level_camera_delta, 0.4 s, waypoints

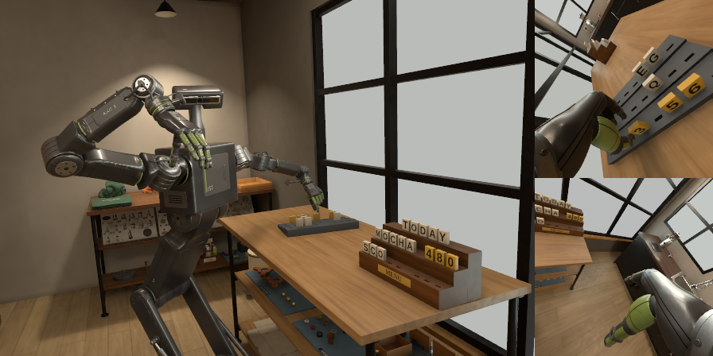R -205 100 992, 0 100 0, 88 0 -48, 96, tips 15 -12 123, 21 106 124, 4 106 125, -13 107 122, -28 104 102. L 231 482 2009, 25 97 -1, -23 7 97, 19, tips 15 -23 125, 15 -71 126, 7 -43 74, -10 -40 66, -22 -39 59. Base. Camera 566, -1 15 99, 100 6 0

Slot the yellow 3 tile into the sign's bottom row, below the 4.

R500500500t500500500 L502516496500501500492t500494500i500506500m499500500r500500499l500500499 B500500500
